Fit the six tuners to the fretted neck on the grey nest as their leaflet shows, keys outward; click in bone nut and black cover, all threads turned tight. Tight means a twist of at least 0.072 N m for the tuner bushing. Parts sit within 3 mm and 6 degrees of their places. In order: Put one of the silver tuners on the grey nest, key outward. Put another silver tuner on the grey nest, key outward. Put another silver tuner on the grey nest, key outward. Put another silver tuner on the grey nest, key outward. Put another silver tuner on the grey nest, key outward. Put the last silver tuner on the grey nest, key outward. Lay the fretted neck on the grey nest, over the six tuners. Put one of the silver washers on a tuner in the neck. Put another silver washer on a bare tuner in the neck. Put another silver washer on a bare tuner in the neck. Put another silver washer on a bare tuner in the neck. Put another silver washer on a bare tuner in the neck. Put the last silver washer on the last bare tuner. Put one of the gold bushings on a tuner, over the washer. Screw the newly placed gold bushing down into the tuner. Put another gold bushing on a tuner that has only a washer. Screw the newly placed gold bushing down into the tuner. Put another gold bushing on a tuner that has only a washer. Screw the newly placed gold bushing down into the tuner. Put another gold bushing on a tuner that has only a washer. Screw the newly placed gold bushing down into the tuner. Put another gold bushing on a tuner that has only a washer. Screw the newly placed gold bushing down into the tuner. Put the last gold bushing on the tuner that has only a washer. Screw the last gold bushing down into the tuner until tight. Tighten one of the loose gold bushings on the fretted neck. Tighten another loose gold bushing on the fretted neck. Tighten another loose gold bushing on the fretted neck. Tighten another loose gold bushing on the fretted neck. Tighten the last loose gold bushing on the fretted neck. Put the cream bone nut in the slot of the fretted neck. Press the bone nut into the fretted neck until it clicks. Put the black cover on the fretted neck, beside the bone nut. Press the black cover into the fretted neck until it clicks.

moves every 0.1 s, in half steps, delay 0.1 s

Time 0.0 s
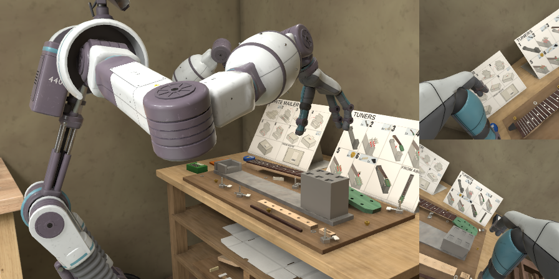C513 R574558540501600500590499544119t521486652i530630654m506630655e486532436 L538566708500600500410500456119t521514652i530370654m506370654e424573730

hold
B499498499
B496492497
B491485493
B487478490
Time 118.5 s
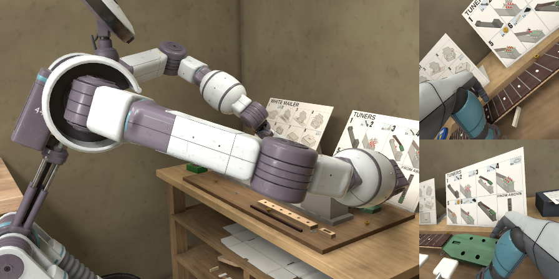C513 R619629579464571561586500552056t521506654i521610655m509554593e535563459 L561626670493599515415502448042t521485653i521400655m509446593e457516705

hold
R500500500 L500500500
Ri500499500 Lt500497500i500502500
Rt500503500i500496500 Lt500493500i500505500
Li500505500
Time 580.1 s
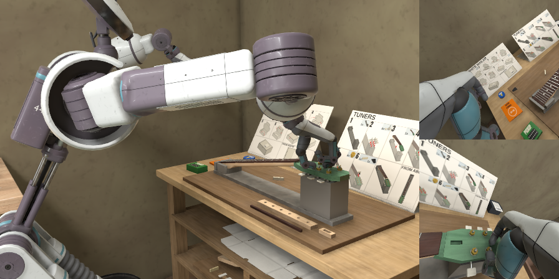C513 R579597565507600500600493500006t524539633i526577636m509554591e535513454 L478553721500600500407500464042t522484647i521399648m509445593e342528716

R502498498502416500500e457508424
R502498498504420502500
R502500500504430502500e471486461
R504500500504438502500
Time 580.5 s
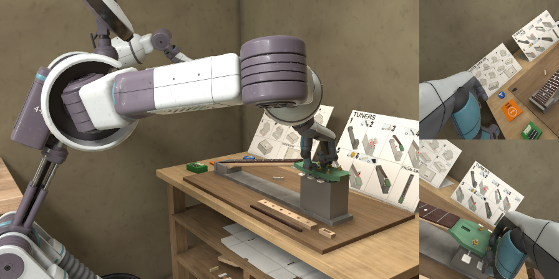C513 R579597565506600502585494553006t524540633i526577636m509554593e527514441 L478552720500600500407500464042t522484647i521399648m509445593e342529716

R504498502504442500500e487484487
R504498500504446500500
R504498498502452502500
R504500500502454502500e503536492
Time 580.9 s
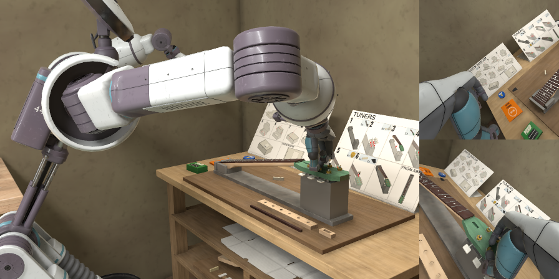C513 R580597566504600506554493584006t524540633i526577636m509554593e525510439 L478552721500600500407500464042t522484647i521399648m509445593e343529716

R502500504502458502500e505554490
R500504500502476502500
Rt500502500i501497500
Rt500505500i501495500
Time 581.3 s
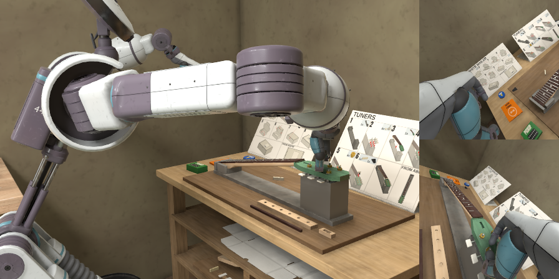C513 R580597566502600507530493595006t524540633i526577636m509554593e526517438 L478552721500600500407500464042t522484647i521399648m509445593e343529716

R500500500500502500500i501495500
R500500500500504500500t500504500i500495500
R500500500500504500500t500498500i500495500
R500502500500504500500i500498500
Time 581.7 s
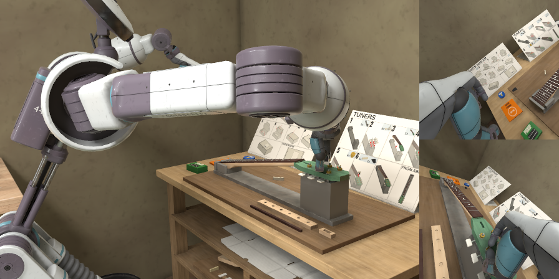C513 R580597566502600507531493595000t524543634i527571636m509554593e525518438 L478552721500600500407500464042t522484647i521399648m509445593e343529716

R500502500500504500500t501504498i501496497m500500499
Rt501511495i502491494m500500497
R500500498500506500500t502516492i503486491m500499496
R500500498500518500500m500500496
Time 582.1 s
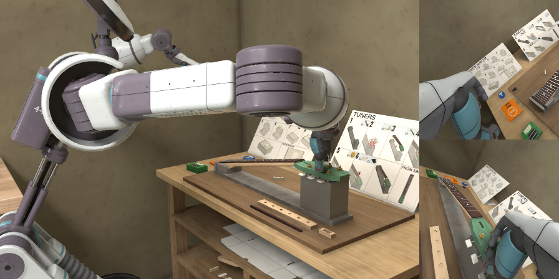C513 R580597566502600507533493594000t524543633i527570636m509554591e525517438 L478553721500600500407500464042t522484647i521399648m509445593e343529716

R498500498500530500500t502517492i503484491m500500496
R498500498500534500500m500500496
R498500498500536500500m500500496
R498500498500536500500e500494502
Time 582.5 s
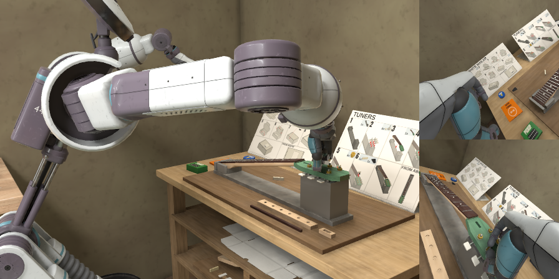C513 R580597565503600507550493587000t523543634i528571636m509554586e525515437 L478553721500600500407500464042t522484647i521399648m509445593e343529716

R498500498500538498500m500500496
R500500498500540498500
R500500498500540500500e507498511
R500502498498540500500t507516491i502483489m500501498
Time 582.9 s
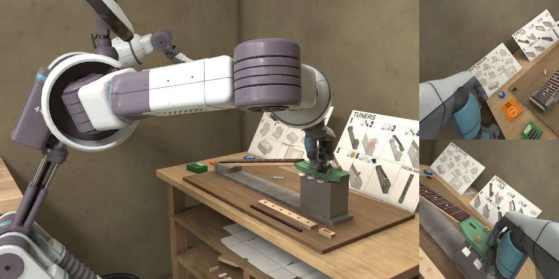C513 R580597565505600506571492570000t521543634i529571637m509554581e525515438 L478553721500600500407500464042t522484647i521399648m509445593e343529716

R498502500498540500500
R498500500498542498500
R498500500498538498500t507517491i503484490m500501499
R496500502498522500500
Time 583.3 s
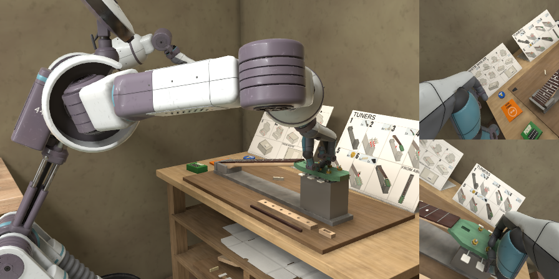C513 R580597565506600504589493546000t521543634i527570636m509555579e527515441 L478552721500600500407500464042t522484647i521399648m509445593e343530716

R496500504500508500500t504511495i500489494
R493500507500504500500t500502499i494497498m500499500
Rt500499500i495501500m500499501
R498500502498502500500t500498500i499501499
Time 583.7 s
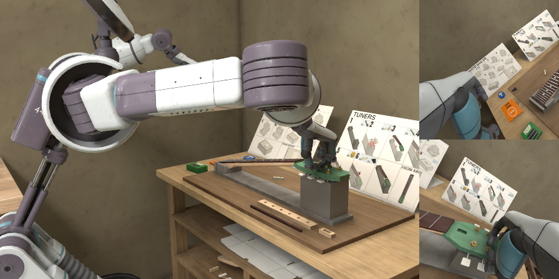C513 R580597565507600503593493536000t521544634i528570637m509555579e529515443 L478552721500600500407500464042t522484647i521399648m509445593e343530716

R498500500500502500500t500498500
R500500500500504500500t500497500i499501500
Rt500496500i499504500
Rt501496500i499507500m500499505
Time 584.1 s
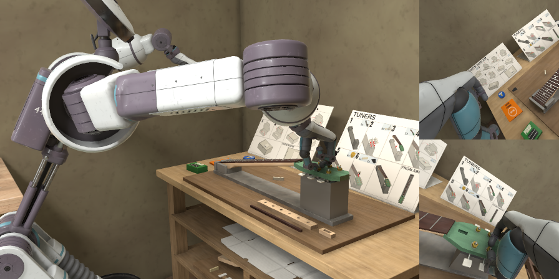C513 R580597565507600503594493533001t521542634i527572636m509555579e529515444 L478552721500600500407500464042t522484647i521399648m509445593e343530716

Rt502499500i499505500m500500507
Rm500499509
Rt502501500i500500499m500500508
R500500500500496500500
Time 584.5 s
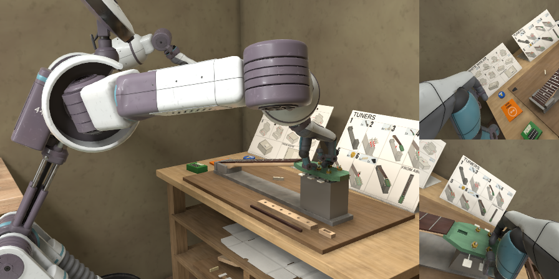C513 R580597565507600503594493533006t523539634i526578636m509554587e530515444 L478552721500600500407500464042t522484647i521399648m509445593e343530716

R500498500500484500500e493494491
R500498498500478500500m499501501
R500500498500486500500
Rt500502500i500498500m500500501
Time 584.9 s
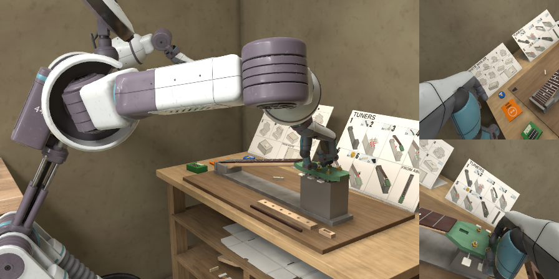C513 R580596565507600503591493542006t524540634i526577635m509554592e528514443 L478552721500600500407500464042t522484647i521399648m509445593e343529716

Rt500505499i500495500m500500501
R500500500500502500500
R500500500500504500500t500504500i500495500
Ri500495500
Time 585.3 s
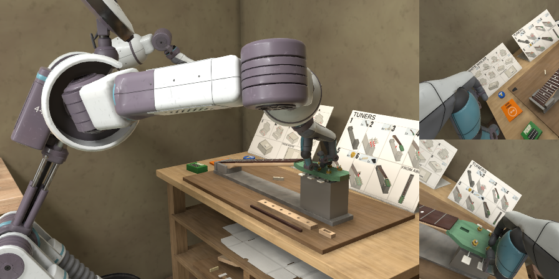C513 R580597565507600503590493543000t524543633i527574635m508554593e528515442 L478553721500600500407500464042t522484647i521399648m509445593e343529716

R500500500500502500500t501497500i501495500
R500500500500504500500t501502498i501496498m500500499
Rt502509495i502492494m500500496
R498502500500508500500t502515493i503487491
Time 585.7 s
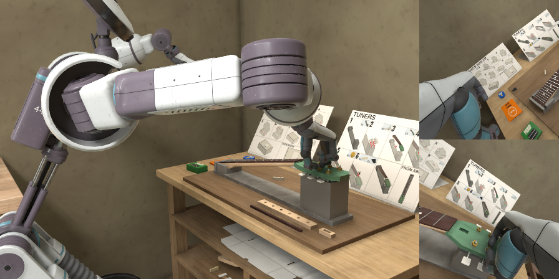C513 R580596565507600503591493541000t524543633i527571636m508554593e528515443 L478552721500600500407500464042t522484647i521399648m509445593e343529716

R498500500500518500500t502515493m500500496
R498500502500528500500t502516493i502485491m500500496
R498500504500534500500m500500496e517490530
R498502504500536500500i500484491m500500496
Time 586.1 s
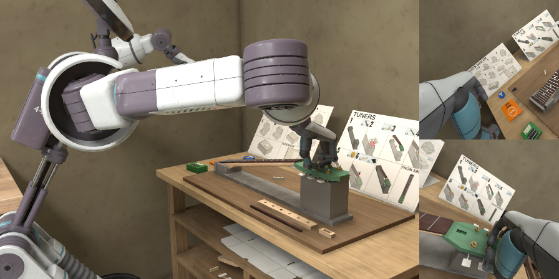C513 R580596564507600502595493529000t525544633i530571636m508554587e530515445 L478552720500600500407500464042t522484647i521399648m509445593e343529716

R498502502498536500500m500500496
R498502502498538500500
R498502500498538500500t504515492m500500496
R498502500498540500500e522494546
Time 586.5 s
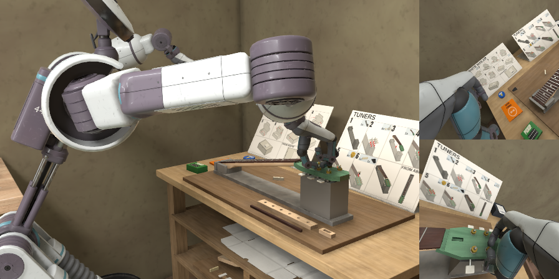C513 R579596565507600501600493503000t523544633i528572636m508554582e534514452 L478552721500600500407500464042t522484647i521399648m509445593e343529716

R498502502498542500500
R498502502498542500500m500501499e521490552
R498502500498542500500
R496502500498538500500
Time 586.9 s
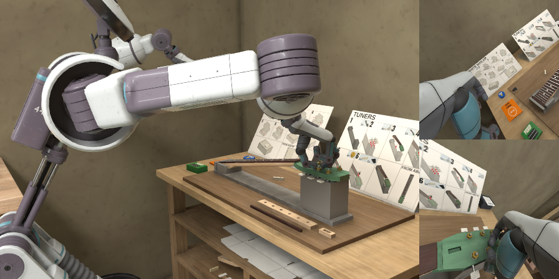C513 R579596565507600499597493475000t522544633i528572637m508555579e538513462 L478553721500600500407500464042t522484647i521399648m509445593e343529716

R498502500498524500500
R498502500498510500500t504510495i501489494
R498502500500506500500t501503499i500497499
Rt501500500i500501500
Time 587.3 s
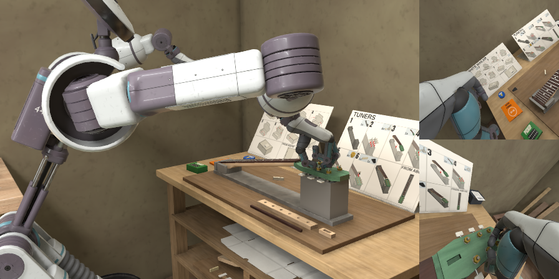C513 R579596565507600497590493458000t521544633i528572637m508555579e540513468 L478553721500600500407500464042t522484647i521399648m509445593e343529716

R498502500500504500500t500499500
Rt500498500i500501500
R500500502500504500500i500502500
Rt500496500i500504500
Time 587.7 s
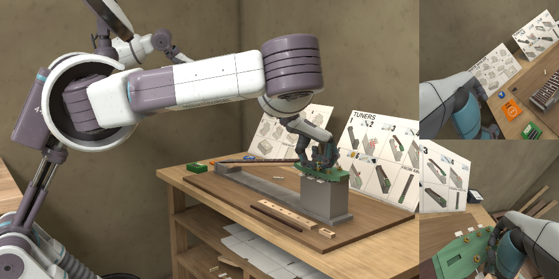C513 R579597565507600497589493455000t522543633i528573637m508555579e541513468 L478552721500600500407500464042t522484647i521399648m509445593e343529716

Rt501496500i499504499m500499506
Rt502498500m500498509
Rm500498509
Rm500500507
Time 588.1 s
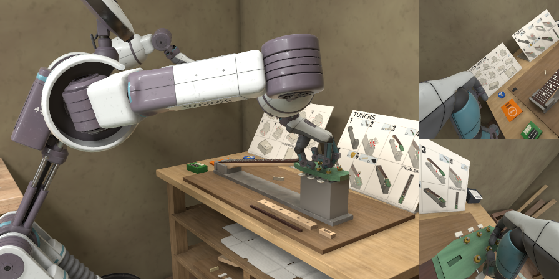C513 R578597565506600497589493454006t523540633i527577636m508554584e541514469 L478552721500600500407500464042t522484647i521399648m509445593e343529716

R500500500500490500500t501500500m500501505
R502500498500460500500e484496460
R502500496500434500500
R503498494500420500500e460502408
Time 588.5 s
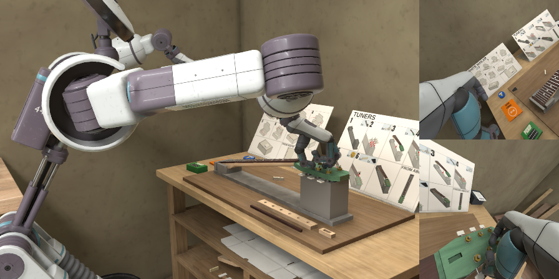C513 R579597565507600497594493466006t524539633i527577636m508554592e540513466 L478553721500600500407500464042t522484647i521399648m509445593e343529716

R503500494502418502500
R504500498504418502500e454508411
R504500500504418500500
R504500500504420500500
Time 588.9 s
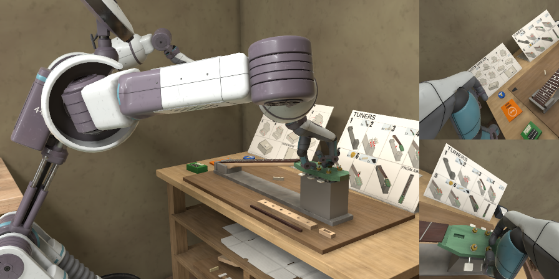C513 R579597565506600500597494523006t524539633i527577636m508554592e531514448 L478552720500600500407500464042t522484647i521399648m509445593e343529716

R502502498504426502500e468502451
R502500498504434502500e478482474
R502498500504444502500
R502500500504450502500
